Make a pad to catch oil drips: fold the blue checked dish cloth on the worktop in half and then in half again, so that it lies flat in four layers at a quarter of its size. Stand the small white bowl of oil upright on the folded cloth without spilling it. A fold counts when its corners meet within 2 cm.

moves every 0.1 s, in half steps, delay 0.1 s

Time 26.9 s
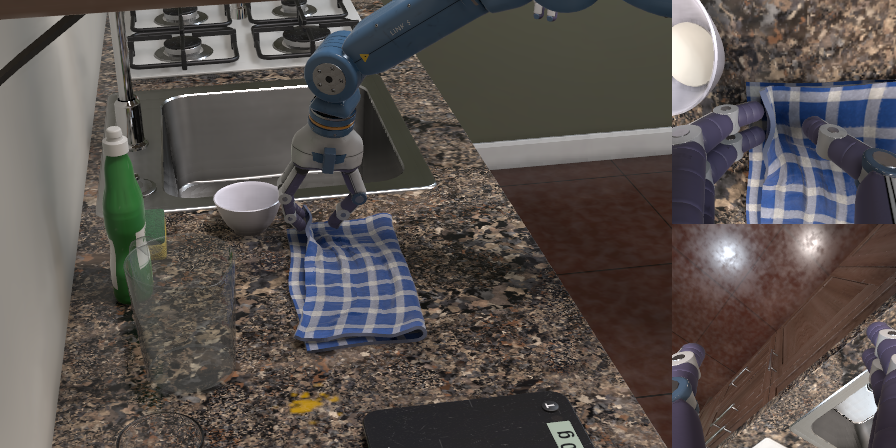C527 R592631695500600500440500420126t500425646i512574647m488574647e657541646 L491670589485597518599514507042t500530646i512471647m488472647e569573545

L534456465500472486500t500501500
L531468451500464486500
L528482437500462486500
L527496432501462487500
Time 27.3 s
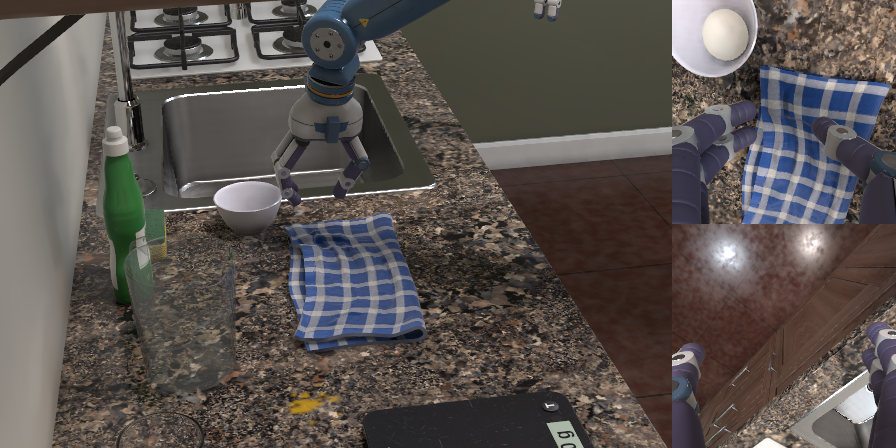C527 R593631695500600500440500420126t500425646i512574647m488574647e657541646 L492659582486598517595508530045t500531645i512470646m488470647e569563540

L522500436501462487500
L516498437502460489500
L514496440502460489500
L515496443500462488500
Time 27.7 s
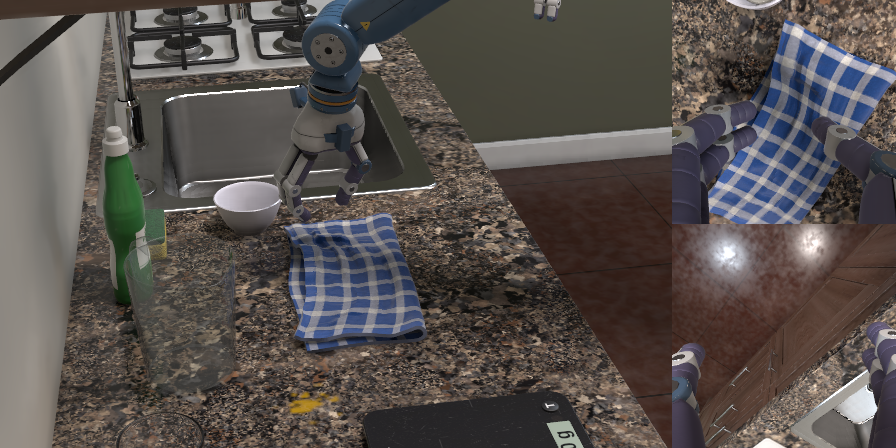C527 R592631695500600500440500420126t500425646i512574647m488574647e657541646 L493659570489598517583500556044t500531645i512470646m488470647e568558531

L514494445499462490500
L512494444501462491500
L508492443501462491500
L510492443499462490500
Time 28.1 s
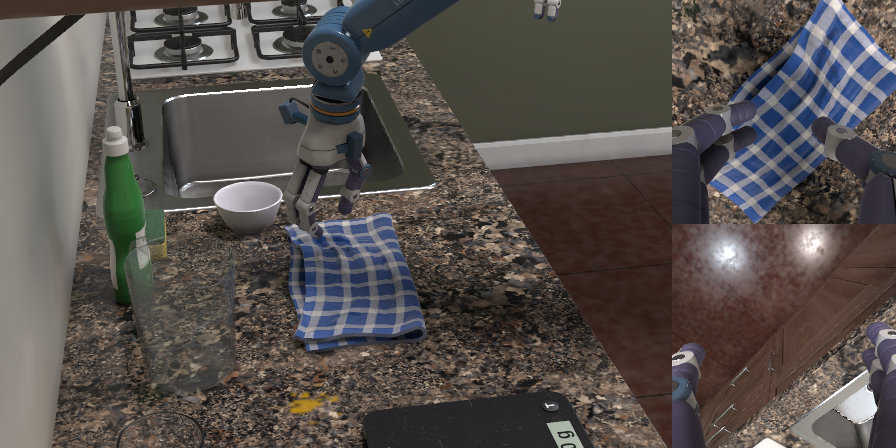C527 R592631695500600500440500420126t500425646i512574647m488574647e657541646 L495658560492598516565493576044t500531645i512470646m488470647e568556523

L509492444500460493500
L510492443500460493500
L510492443499462490500
L511492441499462490500
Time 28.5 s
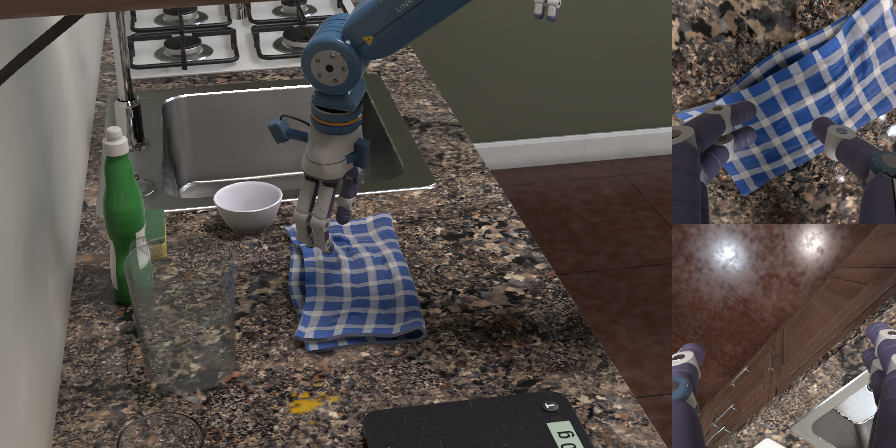C527 R592631695500600500440500420126t500425646i512574647m488574647e657541646 L496657550494599515541489590044t500531645i512470646m488470647e568555515

L513492439498460492500
L513492435498460492500
L514492433498462492500
L515490429498462492500
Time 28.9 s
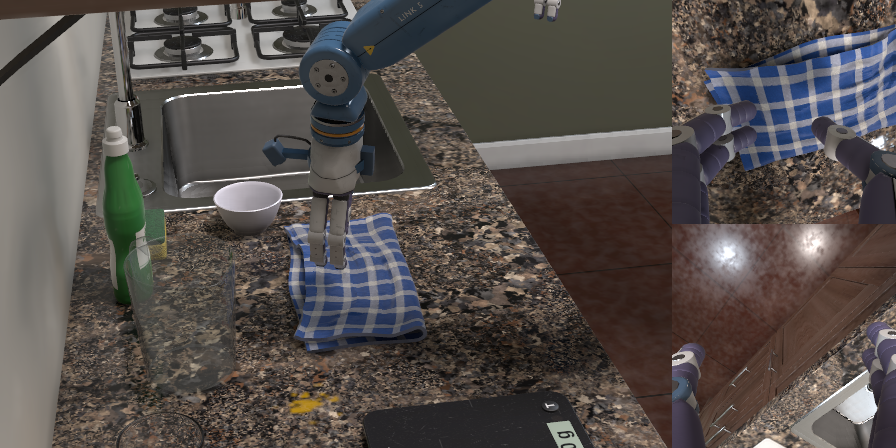C527 R592631695500600500440500420126t500425646i512574647m488574647e657541646 L498656537497599514511487598044t500531645i512470646m488470647e569555505

L515492424496462491500
L515492429497472493500
L514494440498482496500
L513494461
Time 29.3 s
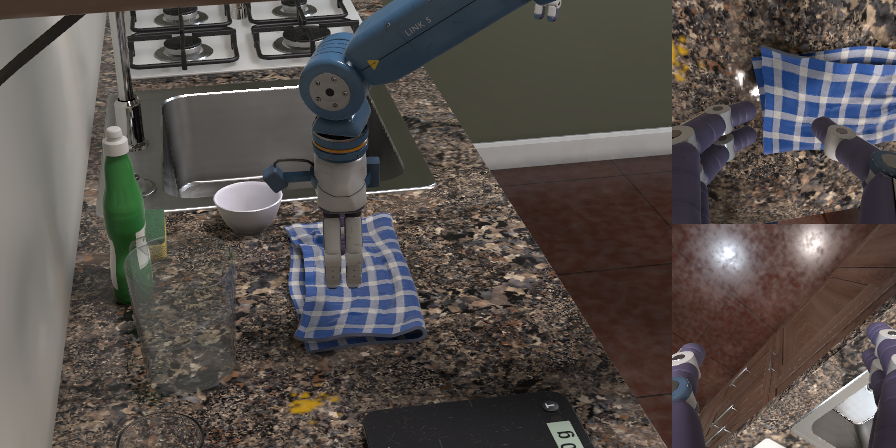C527 R592631695500600500440500420126t500425646i512574647m488574647e657541646 L499656526499599513494487599044t500531645i512470646m488470647e571556494

hold
hold
L510496492498498499500
R505500496
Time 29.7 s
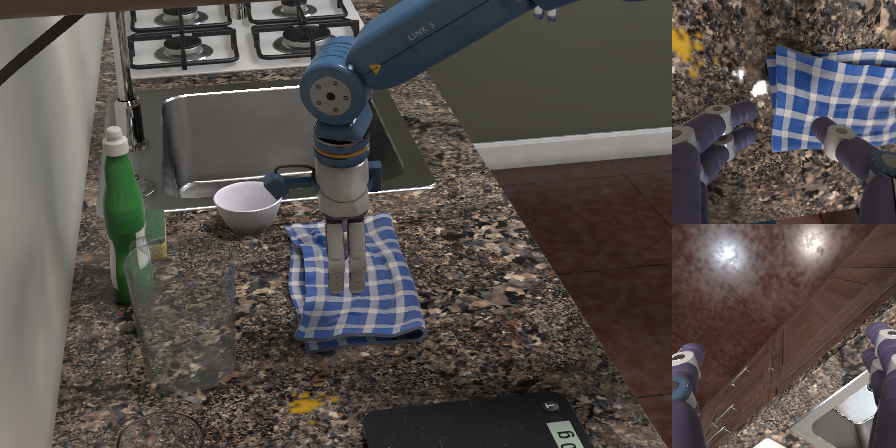C527 R592631695500600500440500420126t500425646i512574647m488574647e657541646 L499656525499599513492487599044t500531645i512470646m488470647e571556493

R506508494e474564519 L509506489e479526551
R506524494e474580519 L509522489e479542551
R505540496e473594521 L510538492e479556551
R504552498e473600521 L509548494e478564553
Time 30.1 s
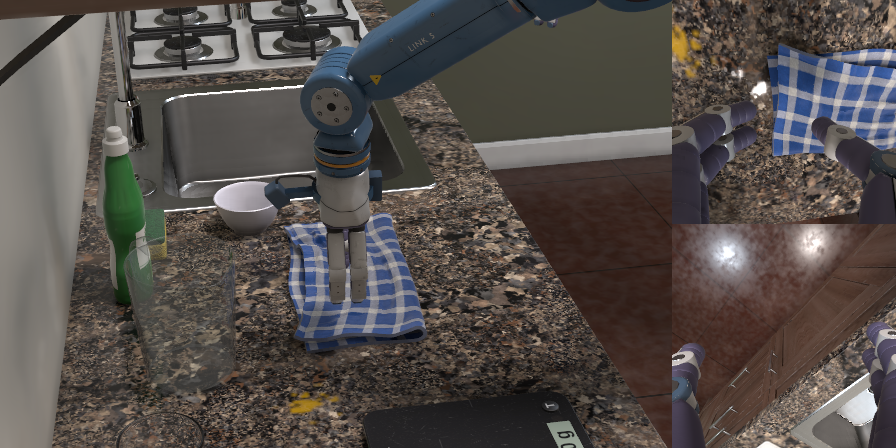C527 R593636695500600500440500420126t500425646i512574647m488574647e657546646 L500661525499599513492487599044t500531645i512470646m488470647e571561494

R504550498e473598521 L507546493e478564553
R505542496e475594520 L508538491e481560549
R505534496e477592518 L509532489e483556546
R505528496e477590518 L511528490e484554544
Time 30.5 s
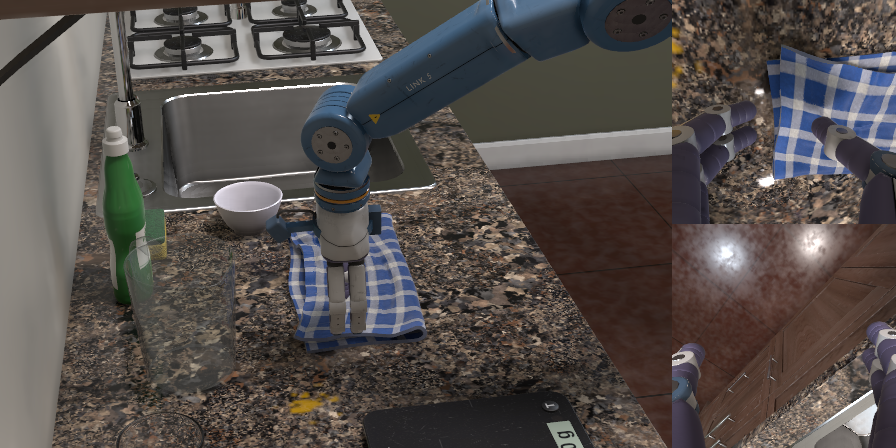C527 R592646695500600500440500420126t500425646i512574647m488574647e657555646 L499671525499599513492487599044t500531645i512470646m488470647e571570494

R505518496e478582517 L508516491e484546544
hold
hold
hold
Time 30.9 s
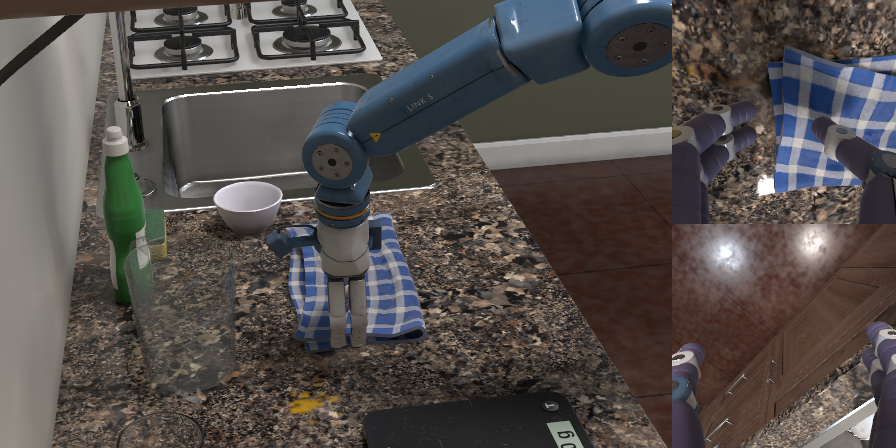C527 R592649695500600500440500420126t500425646i512574647m488574647e657559646 L499673525499599513492487599044t500531645i512470646m488470647e571574494

L511496490
hold
L505500496497496501500
L500506504494490498500
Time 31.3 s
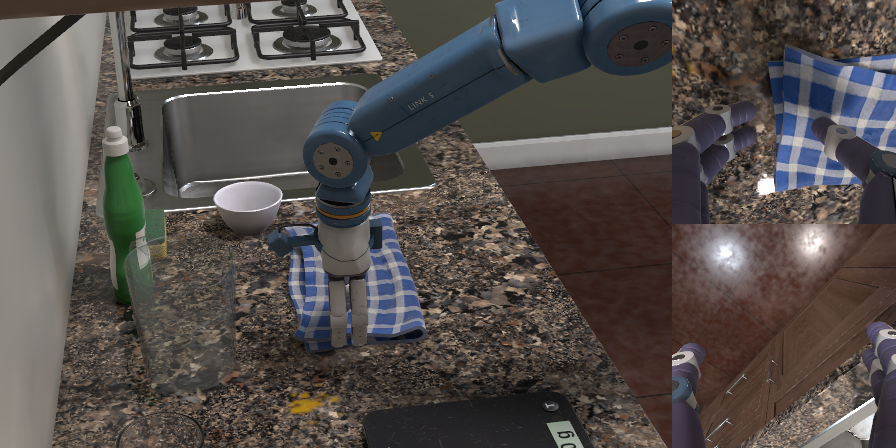C527 R592649695500600500440500420126t500425646i512574647m488574647e657559646 L499674525499599512492488599044t500531645i512470646m488470647e571574495

L499512509493490500500
L503514507494492498500
L506510499496494500500
L507504493
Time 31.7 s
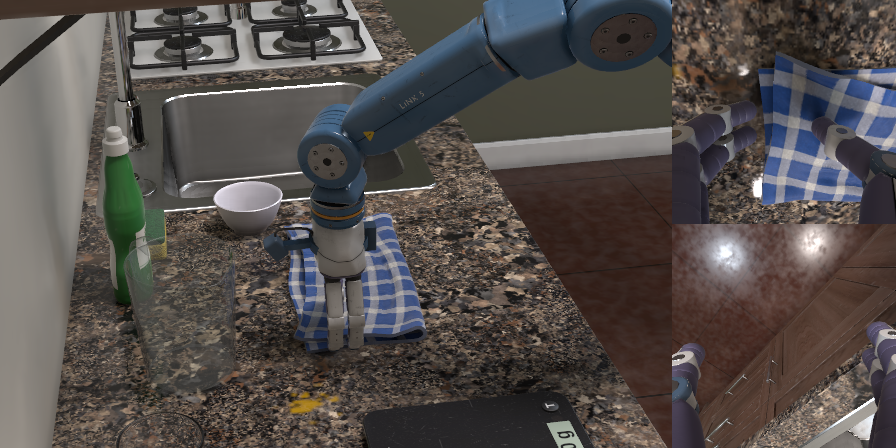C527 R592649695500600500440500420126t500425646i512574647m488574647e657559646 L498677528499600508486492599044t500531645i512470646m488470647e569575501

L512502489
L516498486
L519496486
L522496483
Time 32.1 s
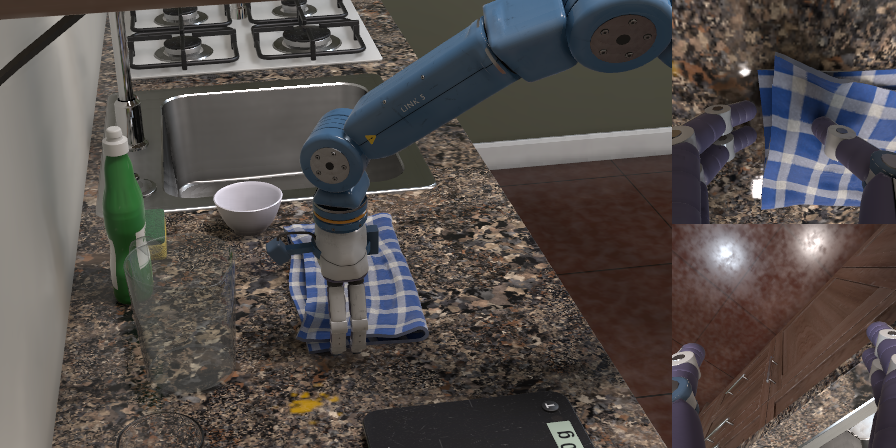C527 R592649695500600500440500420126t500425646i512574647m488574647e657559646 L499677527499600508486492599044t500531645i512470646m488470647e569575499

L522496483
L520494484
L516494486
hold
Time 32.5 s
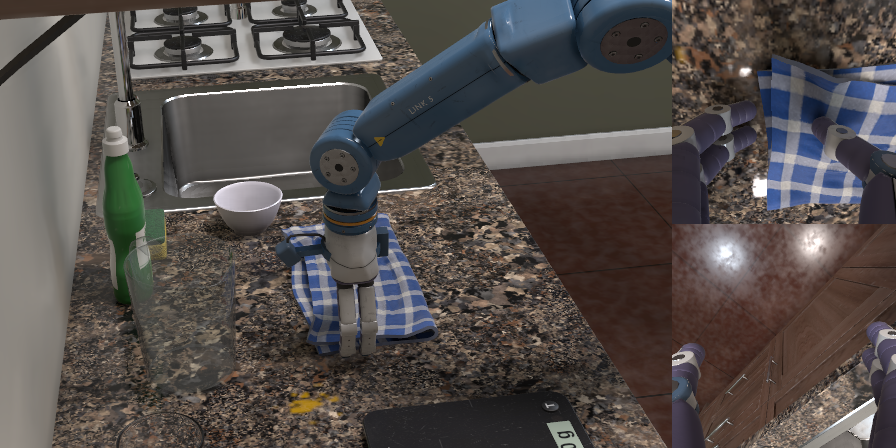C527 R592649695500600500440500420126t500425646i512574647m488574647e657559646 L502677526499600508486492599045t500531645i512470646m488470647e571574496

hold
hold
hold
L509496489500498500500
L509496489504492500500
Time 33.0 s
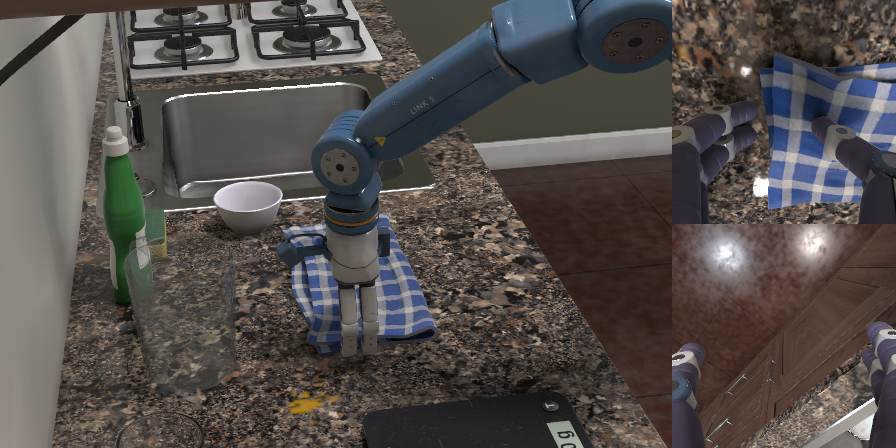C527 R592649695500600500440500420126t500425646i512574647m488574647e657559646 L502677526499600508486492599045t500531645i512470646m488470647e571574496

L509496489506488502500
L508500491
L508504491
L508506491500498500500
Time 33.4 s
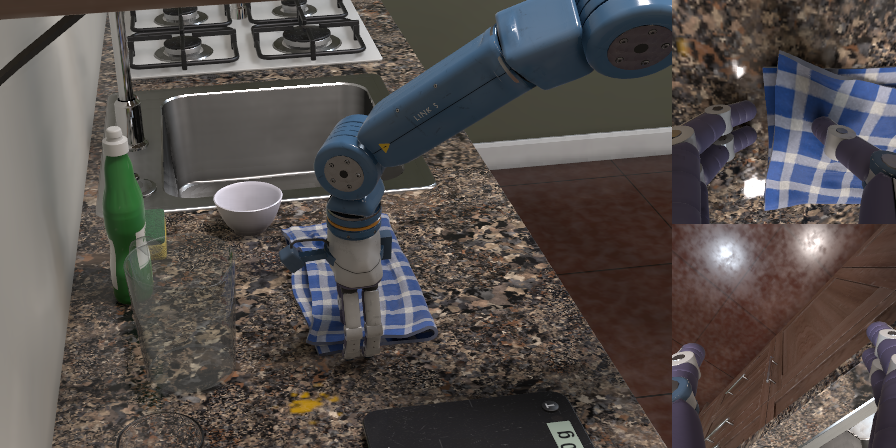C527 R593649695500600500440500420126t500425646i512574647m488574647e657559646 L502678525497599511481488597044t500531645i512470646m488470646e571574494

L509494494i500500501
hold
hold
L509496489
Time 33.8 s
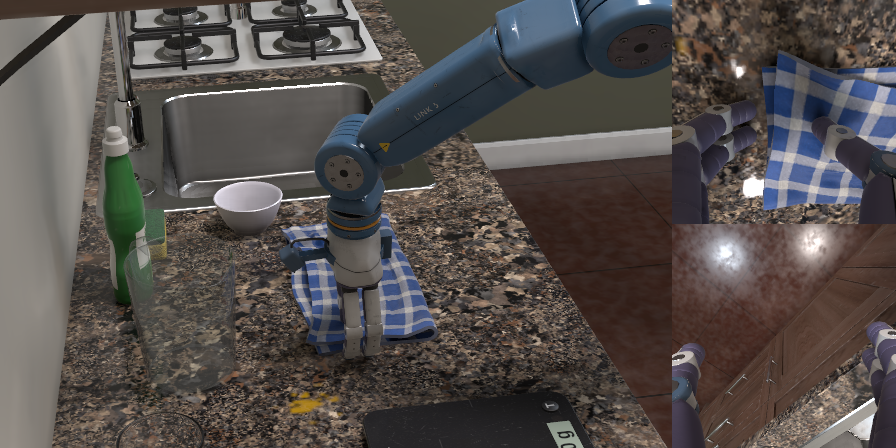C527 R592649695500600500440500420126t500425646i512574647m488574647e657559646 L502678526498599512481488597044t500531645i512470647m488470646e571574493

hold
hold
L508500491i500499500
L508504491
Li500499500
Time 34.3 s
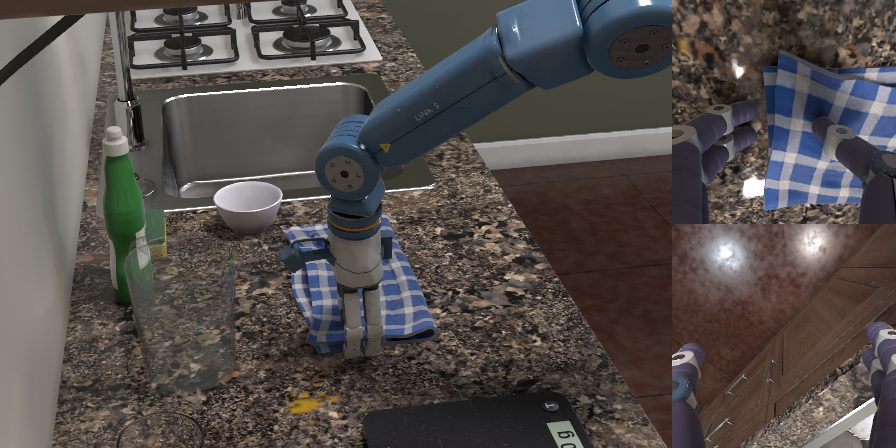C527 R593649695500600500440500420126t500425646i512574647m488574647e657559646 L502678525497599511481488597044t500531645i512471646m488470646e571574493

hold
hold
Lt500495500i500504500m500504500
L507502493
L508502495t500495500
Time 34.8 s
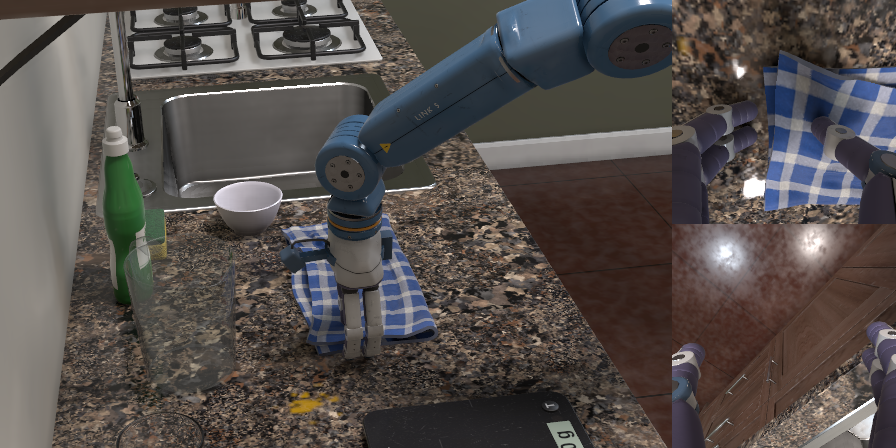C527 R593649695500600500440500420126t500425646i512574647m488574647e657559646 L502678525497599511481489597040t500529646i512472646m488471646e571574494

Lt500495500i500504501m500504501
L508502495t500495500i500504501m500504501
L508500495t500495500
L508502495t500495500i500505500m500505500
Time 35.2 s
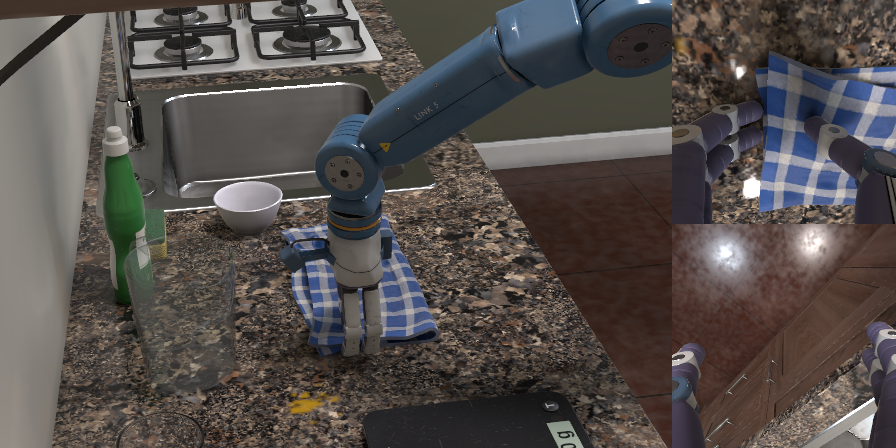C527 R593649695500600500440500420126t500425646i512574647m488574647e657559646 L502678526497599511481488597031t500524646i512476647m488475647e571574494

L508502495t500495500i500506500m500505500
L508502495t500494500m500505500
L508502495t500494500i500505500m500505500
Lt500494500i500505500m500505500
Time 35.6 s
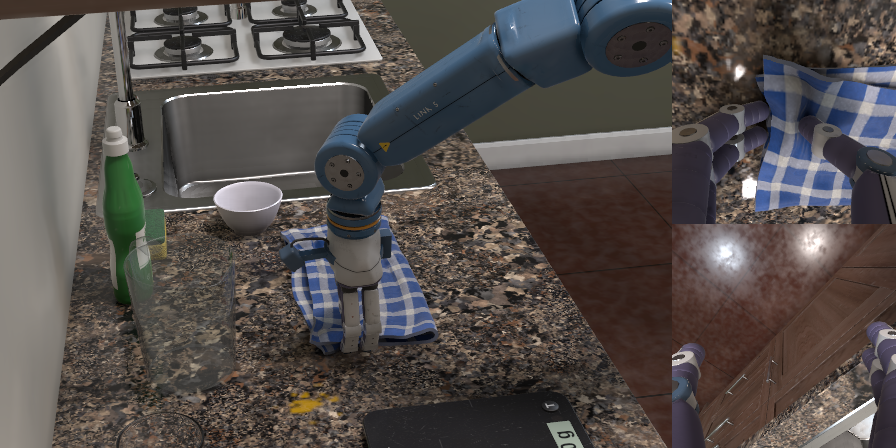C527 R593649695500600500440500420126t500425646i512574647m488574647e657559646 L502678527497599512480488597022t500519646i512481647m488480646e571574495

L506502494t500494499i500505500m500505500
Lt500493499i500505500m500505500
L507502493t500499499i500506500m500505500
Li500506500m500505500
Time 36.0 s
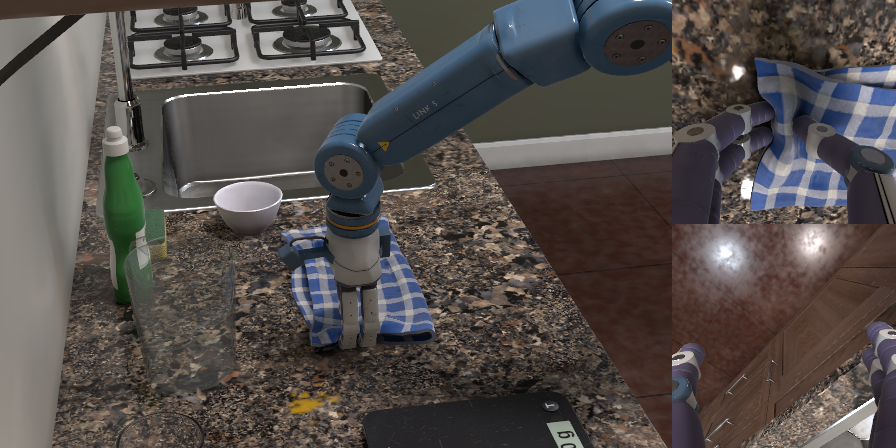C527 R593649695500600500440500420126t500425646i512574647m488574647e657559646 L501678527497599512481488597013t500515646i512486647m488484647e570574495

L507502493i500506500m500505500
L509502494i500506500m500505500
L508502495i500506500m500505500
Li500506500m500506500
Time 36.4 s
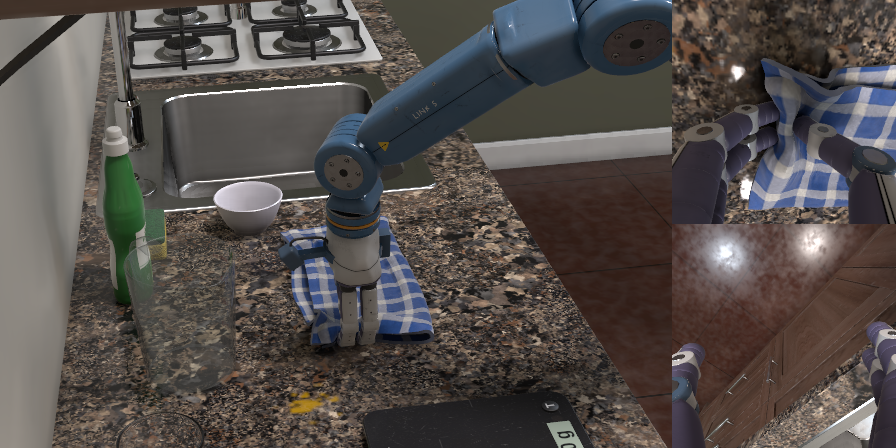C527 R593649695500600500440500420126t500425646i512574647m488574647e657559646 L501678528497599512481488597009t500516645i512491647m488489647e570574496

Li500507499m500506499
Lt500501500i500507499m500506499
Li500507499m500507499
hold
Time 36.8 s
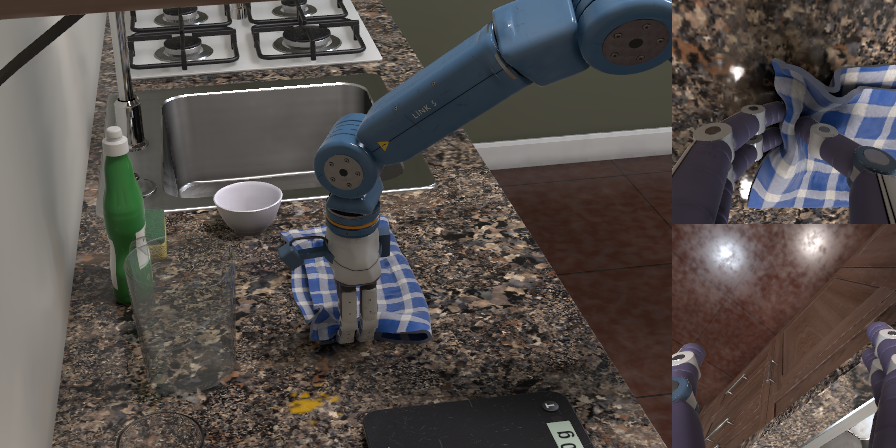C527 R593649695500600500440500420126t500425646i512574647m488574647e657559646 L501678528497599512481488597006t500518645i512496648m488495647e570574496

Lt500501500m500506500
Lt500494498i500507497m500505498
Lt500482493i500515492m500513493
Lt500472486i500522486m500520487
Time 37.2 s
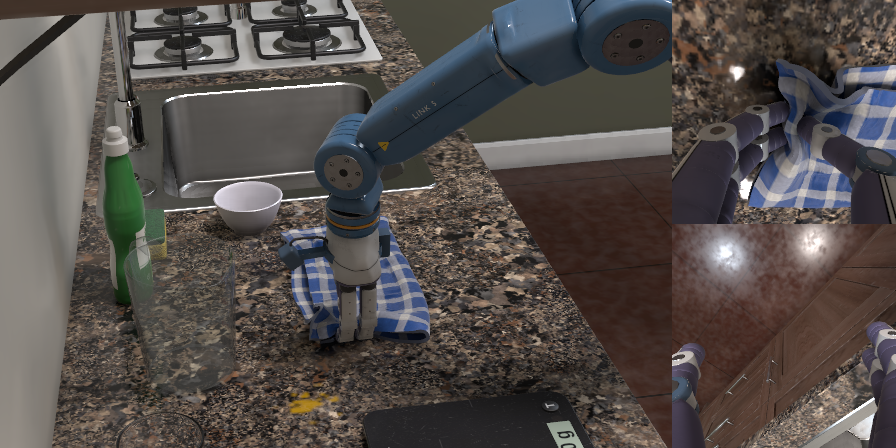C527 R593649695500600500440500420126t500425646i512574647m488574647e657559646 L501678528497599512481488597003t500518645i512498647m488498646e570574496

Lt500470484i500523486m500521487
Lm500520488
Lt500472485
L507488497
L506472506
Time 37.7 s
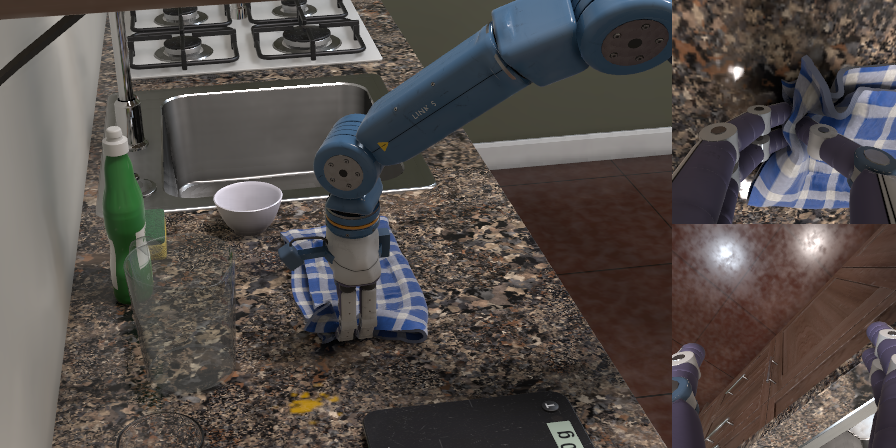C527 R593649695500600500440500420126t500425646i512574647m488574647e657559646 L501678528497599512481488597000t500516644i512499646m488499646e570574496

L503452521493500503500
L504432535490498505500
L503420547485498509500
L502418553481498512500
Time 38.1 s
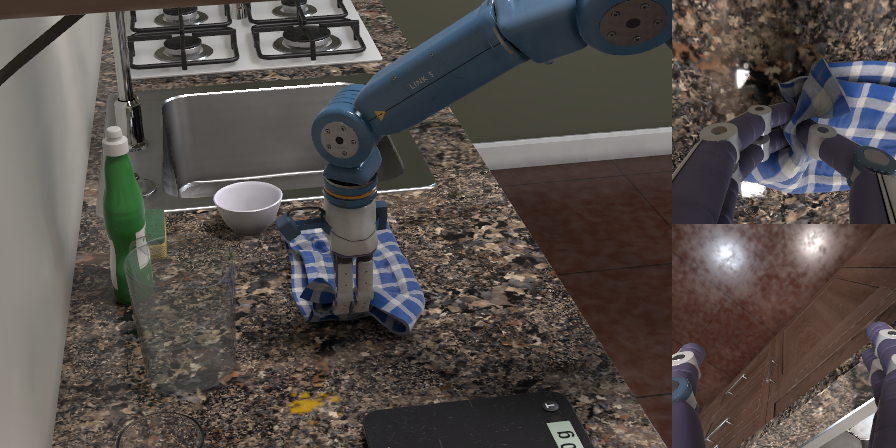C527 R592649695500600500440500420126t500425646i512574647m488574647e657559646 L500668535495600507480492598000t500516644i512500646m488499646e573566503

L499426561478498512500
L496434569477498514500
L497452576477498514500
L495470582479498515500
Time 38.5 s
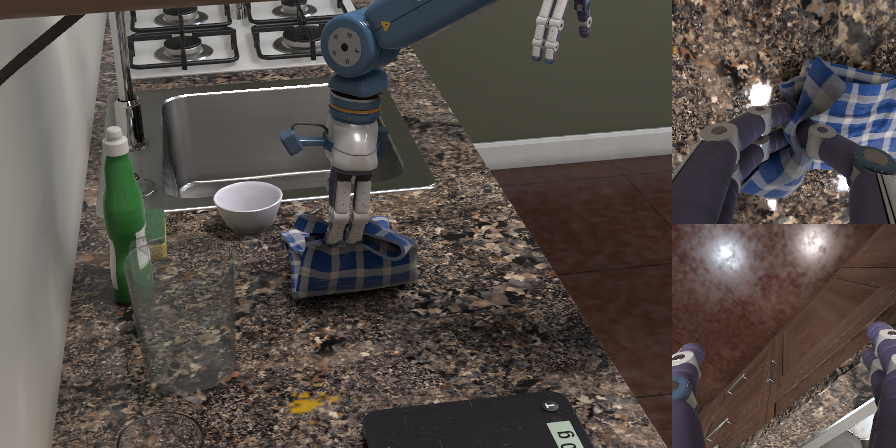C527 R592649695500600500440500420126t500425646i512574647m488574647e657559646 L498653549485598491480506598000t500515644i512500646m488499646e577558522

L494494588480498513500
L493520586483498513500
L493544581487500509500
L499562568492500505500
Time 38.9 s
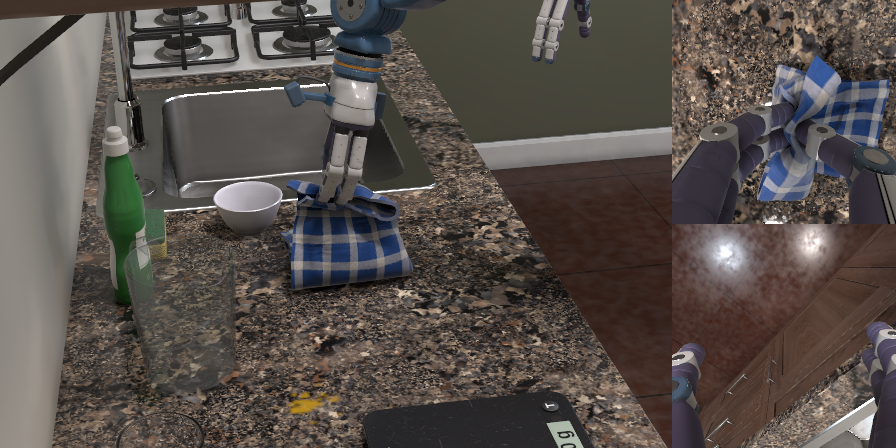C527 R593649695500600500440500420126t500425646i512574647m488574647e657559646 L496654568477594477478518596000t500515644i512500646m488499646e577566544

L507568552496500500500
L511566535
L510544518500500500500
L513526501
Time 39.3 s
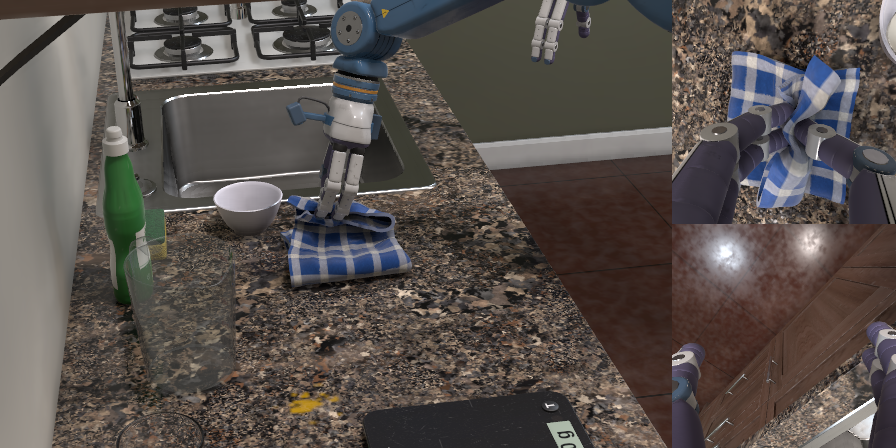C527 R592649695500600500440500420126t500425646i512574647m488574647e657559646 L495667580476594474478521595000t500515644i512500646m488499646e576579554

hold
hold
L520508484
hold
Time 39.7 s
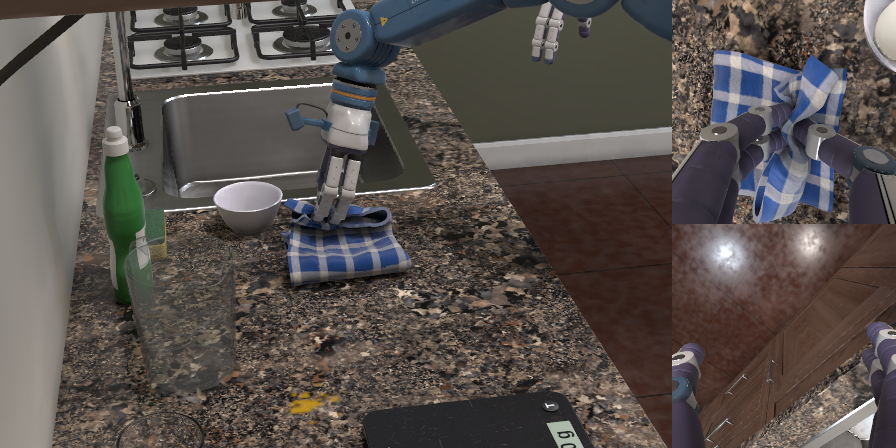C527 R592649695500600500440500420126t500425646i512574647m488574647e657559646 L494668582475594475478520595000t500515644i512500646m488499646e576579554

L520514487
L521524490
L524536492496500495500
L525540490
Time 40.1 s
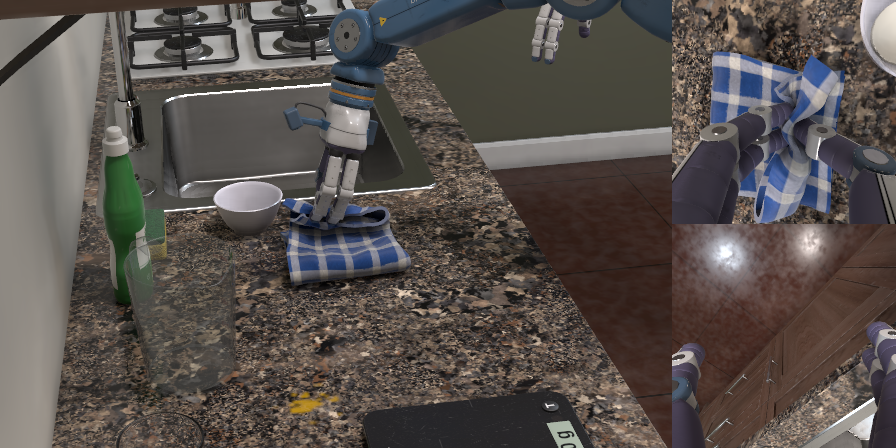C527 R592649695500600500440500420126t500425646i512574647m488574647e657559646 L493669583475594475478520595000t500515644i512500646m488499646e575582555

L526538486
L527528484496500495500
L528520482
hold
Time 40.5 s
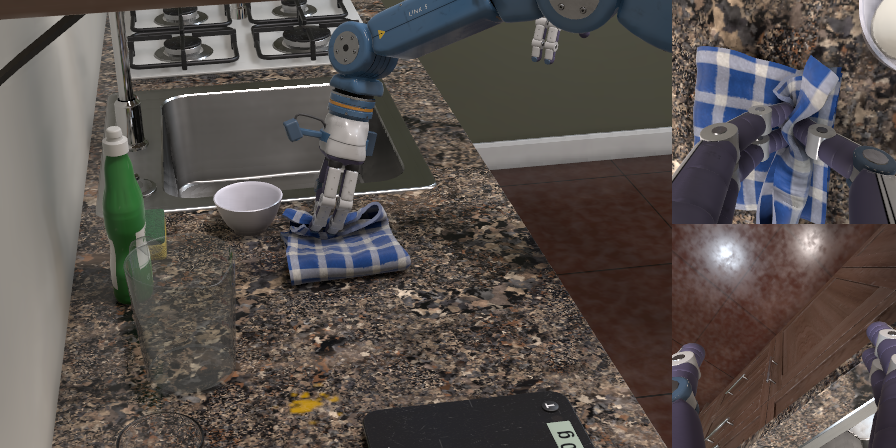C527 R592649695500600500440500420126t500425646i512574647m488574647e657559646 L493673584475593475478520595000t500515644i512500646m488499646e575585556

hold
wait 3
L529520481495500492500
hold
L530520479
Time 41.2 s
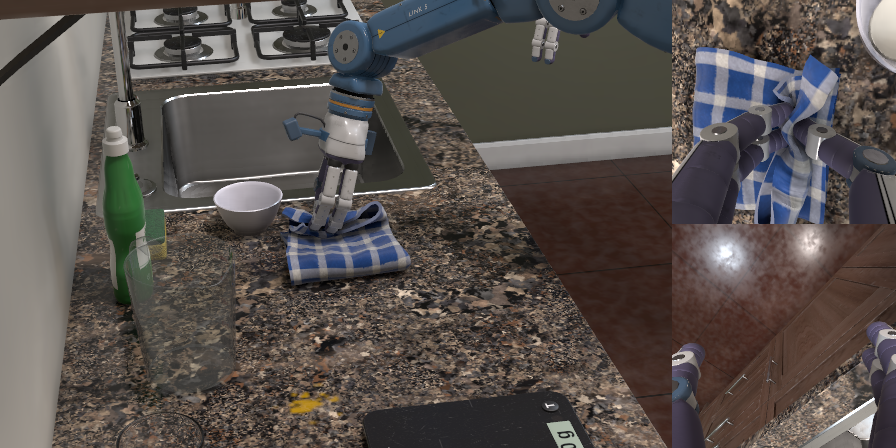C527 R592649695500600500440500420126t500425646i512574647m488574647e657559646 L493672584475594475478520595000t500515644i512500646m488499646e575586556

hold
Lt500474486
Lt500483493i500510494m500509495
Lt500514504i500476505m500476505
L531518477t500540504i500443503m500450505
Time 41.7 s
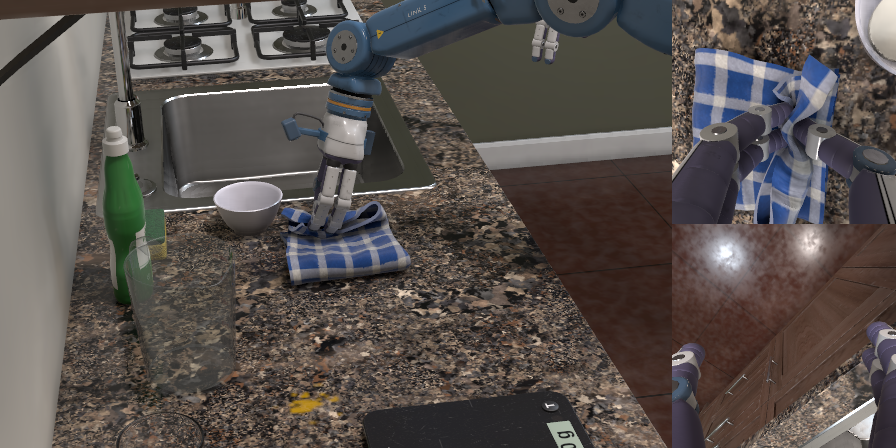C527 R592649695500600500440500420126t500425646i512574647m488574647e657559646 L493672584475594475478520595001t500515644i512497647m488496646e575585556

L532516480t500550502i500436500m500442502
L529516488498500496500t500541498m500456498
L525516502504502498500t500524496m500473494
L524518511507502500500i500492497m500488496
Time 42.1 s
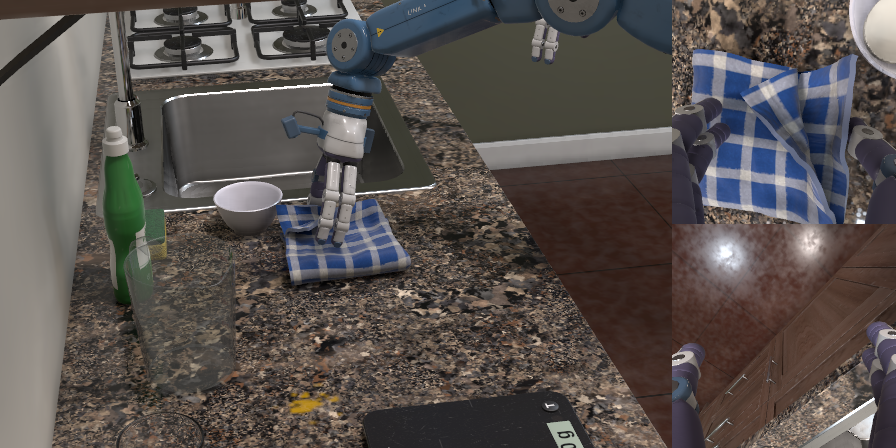C527 R592649695500600500440500420126t500425646i512574647m488574647e657559646 L492672586474594477478517596109t500564646i512436648m488440649e575585556

L522518514509502501500
L522516514511502502500t500501500
L522516514511504502500t500499500
L520512513511504502500
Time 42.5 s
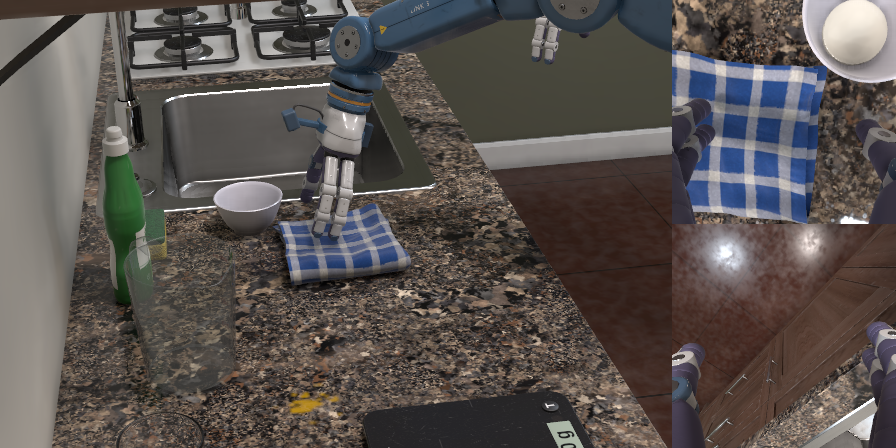C527 R592649695500600500440500420126t500425646i512574647m488574647e657559646 L490671593469594487479507598117t500568645i512434646m488434646e576584557

L519506512511504502500
L518498509509508501500
L518490505506514502500
L516482501504520505500
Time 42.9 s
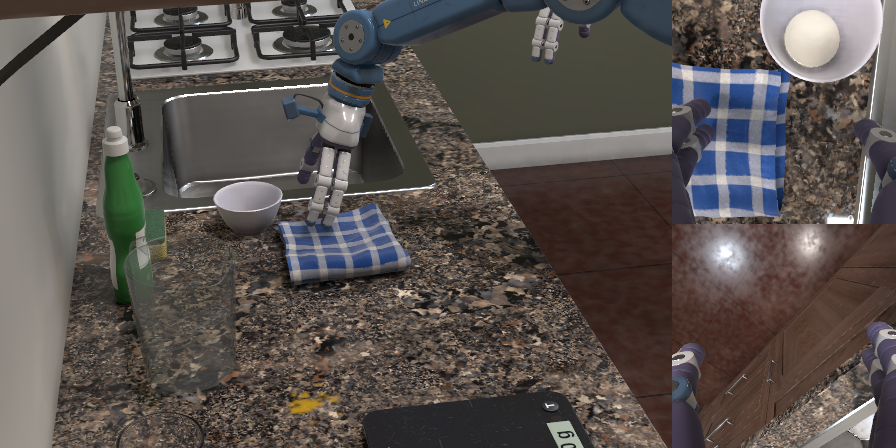C527 R592649695500600500440500420126t500425646i512574647m488574647e657559646 L489667599464593498486497599116t500567645i512434646m488434646e577581557

L515478495504522505500
L509476494502524504500
L503474492501526506500
L495480490500528507500
